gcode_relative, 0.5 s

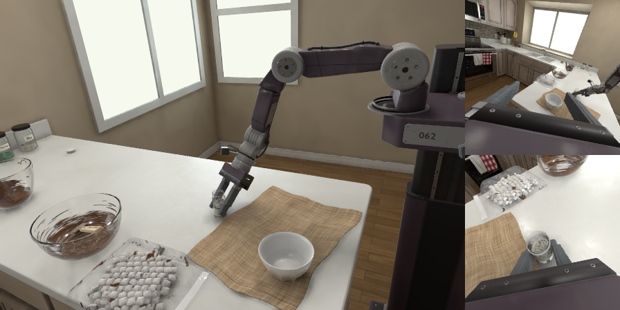R 266 -662 33, 60 -30 -74, -45 -89 0, 42. L 388 -39 346, 41 -88 -25, -91 -42 0, 110. Camera 988 -178 613, -79 -45 -42, -46 88 -8

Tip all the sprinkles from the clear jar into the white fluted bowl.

T1 G91 G1 X22.5 Y37.9 Z55.8 A5.0 B-3.9 C-4.0 S31.8
